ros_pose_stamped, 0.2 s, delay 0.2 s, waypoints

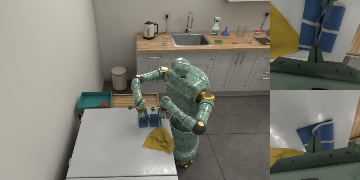R 548 -16 109, -19 -6 -98, -56 -82 16, 3. L 443 59 108, 6 -22 -97, -56 -81 15, 3. Base. Camera 1216 827 1238, -46 -64 -61, -81 59 -1
right_pose: {position: {x: 0.5480, y: -0.0160, z: 0.1095}, orientation: {x: 0.949, y: -0.298, z: -0.084, w: 0.058}}
right_gripper: {position: 0.0028}
left_pose: {position: {x: 0.4432, y: 0.0591, z: 0.1083}, orientation: {x: 0.950, y: -0.291, z: 0.062, w: 0.097}}
left_gripper: {position: 0.0026}
base: {forward: 0.0000, left: 0.0000, turn_left: 0.000}

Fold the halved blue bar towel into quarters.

right_pose: {position: {x: 0.5631, y: 0.0046, z: 0.0980}, orientation: {x: 0.949, y: -0.298, z: -0.085, w: 0.058}}
right_gripper: {position: 0.0029}
left_pose: {position: {x: 0.4584, y: 0.0798, z: 0.0993}, orientation: {x: 0.950, y: -0.291, z: 0.062, w: 0.098}}
left_gripper: {position: 0.0000}
base: {forward: 0.0001, left: 0.0002, turn_left: 0.001}
